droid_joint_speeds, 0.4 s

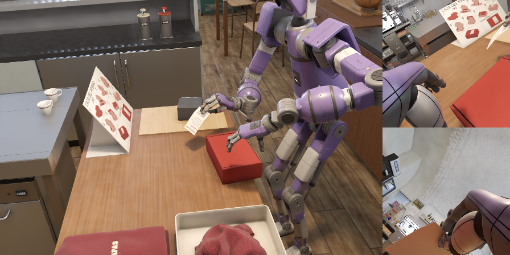R joints 33 23 -63 110 98 62 -101, 478 -11 992, 93 -8 -35, 36 20 91, 0, tips 15 42 123, 24 51 125, 6 52 125, -10 43 56. L joints 76 91 -76 118 90 -28 2, 422 302 991, 6 -21 -98, -91 40 -14, 96, tips 15 12 123, 21 -106 124, 4 -106 125, -13 -107 122. Torso joints 486. Base. Camera 902 1335 1764, -22 -83 -52, -95 29 -6

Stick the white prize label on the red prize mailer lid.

[0.11, -0.77, -0.06, -0.53, 0.01, 0.45, -0.38, 1.00, 0.000, 0.000, 0.000, 0.000, 0.000, 0.000, 0.000, 0.000, 0.000, 0.000, 0.000, 0.000, 0.01, 0.00, 0.01, 0.01, -0.02, -0.01, 0.03, 0.00, 0.000, 0.000, 0.000, 0.000, 0.000, 0.000, 0.000, 0.000, 0.000, 0.000, 0.000, 0.000, -0.001, 0.000, 0.000, 0.000]
